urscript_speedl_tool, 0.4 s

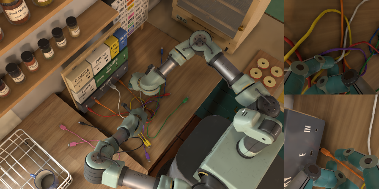R -18 1253 716, -33 77 55, 40 64 -66, 20, tips 0 27 100, 12 7 147, -12 6 147. L 28 1319 562, 19 77 61, 22 -64 74, 10, tips 0 -28 101, 6 -1 144, -6 -1 144. Base. Camera 1333, 2 89 45, 100 -2 0

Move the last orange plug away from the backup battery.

speedl(in_tool([-0.041, 0.026, 0.044, -0.01, -0.28, -0.34]), a=5) # right
rq_move(219) # right
set_thumb([0.000, -0.004, -0.003]) # right
set_index([0.000, 0.000, 0.000]) # right
set_middle([0.000, 0.000, 0.000]) # right
speedl(in_tool([0.000, 0.000, 0.000, 0.00, 0.00, 0.00]), a=5) # left
rq_move(240) # left
set_thumb([0.000, 0.000, 0.000]) # left
set_index([0.000, 0.000, 0.000]) # left
set_middle([0.000, 0.000, 0.000]) # left
set_base([0.000, 0.000, 0.000])
